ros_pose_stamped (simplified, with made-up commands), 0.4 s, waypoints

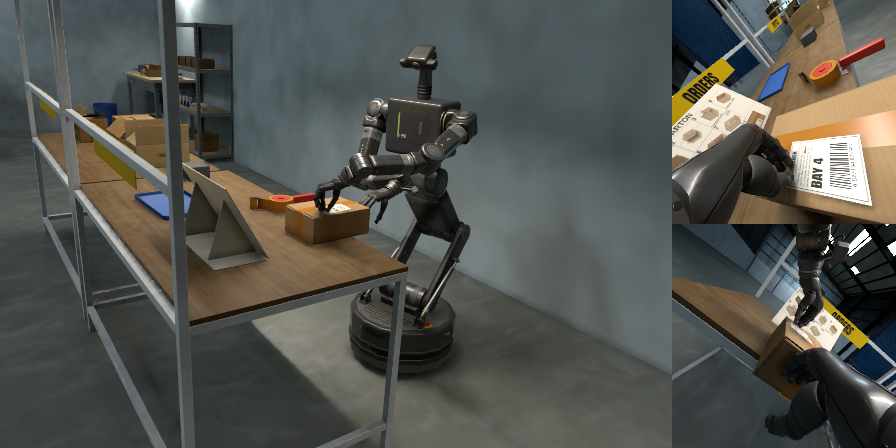R 417 71 822, 42 -8 -91, 89 -18 42, 57, tips 15 10 125, 21 84 125, 4 80 125, -13 85 121, -27 87 109. L 645 32 902, 5 -13 -99, -31 94 -14, 3, tips 14 -38 124, 21 -56 126, 4 -56 125, -13 -57 122, -27 -59 109. Base. Camera 2060 1303 1491, -72 -62 -32, -66 75 5
right_pose: {position: {x: 0.4167, y: 0.0709, z: 0.8225}, orientation: {x: 0.755, y: 0.619, z: 0.138, w: 0.168}}
right_gripper: {position: 0.0570}
right_thumb: {thumb_x: 0.0154, thumb_y: 0.0098, thumb_z: 0.1246}
right_index: {index_x: 0.0210, index_y: 0.0840, index_z: 0.1253}
right_middle: {middle_x: 0.0036, middle_y: 0.0796, middle_z: 0.1246}
right_ring: {ring_x: -0.0126, ring_y: 0.0847, ring_z: 0.1214}
right_little: {little_x: -0.0273, little_y: 0.0871, little_z: 0.1088}
left_pose: {position: {x: 0.6452, y: 0.0324, z: 0.9016}, orientation: {x: -0.157, y: 0.985, z: -0.070, w: 0.015}}
left_gripper: {position: 0.0030}
left_thumb: {thumb_x: 0.0135, thumb_y: -0.0381, thumb_z: 0.1244}
left_index: {index_x: 0.0211, index_y: -0.0560, index_z: 0.1258}
left_middle: {middle_x: 0.0039, middle_y: -0.0562, middle_z: 0.1254}
left_ring: {ring_x: -0.0125, ring_y: -0.0567, ring_z: 0.1217}
left_little: {little_x: -0.0270, little_y: -0.0588, little_z: 0.1095}
base: {forward: 0.0000, left: 0.0000, turn_left: 0.000}

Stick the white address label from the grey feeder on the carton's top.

right_pose: {position: {x: 0.4449, y: 0.0645, z: 0.8227}, orientation: {x: 0.755, y: 0.618, z: 0.138, w: 0.168}}
right_gripper: {position: 0.0603}
right_thumb: {thumb_x: 0.0154, thumb_y: 0.0096, thumb_z: 0.1245}
right_index: {index_x: 0.0210, index_y: 0.0842, index_z: 0.1253}
right_middle: {middle_x: 0.0047, middle_y: 0.0873, middle_z: 0.1253}
right_ring: {ring_x: -0.0126, ring_y: 0.0846, ring_z: 0.1214}
right_little: {little_x: -0.0273, little_y: 0.0872, little_z: 0.1088}
left_pose: {position: {x: 0.6413, y: 0.0295, z: 0.8956}, orientation: {x: -0.157, y: 0.985, z: -0.069, w: 0.011}}
left_gripper: {position: 0.0106}
left_thumb: {thumb_x: 0.0190, thumb_y: -0.0301, thumb_z: 0.1254}
left_index: {index_x: 0.0211, index_y: -0.0559, index_z: 0.1258}
left_middle: {middle_x: 0.0037, middle_y: -0.0562, middle_z: 0.1259}
left_ring: {ring_x: -0.0125, ring_y: -0.0572, ring_z: 0.1217}
left_little: {little_x: -0.0271, little_y: -0.0588, little_z: 0.1095}
base: {forward: -0.0003, left: 0.0000, turn_left: 0.000}
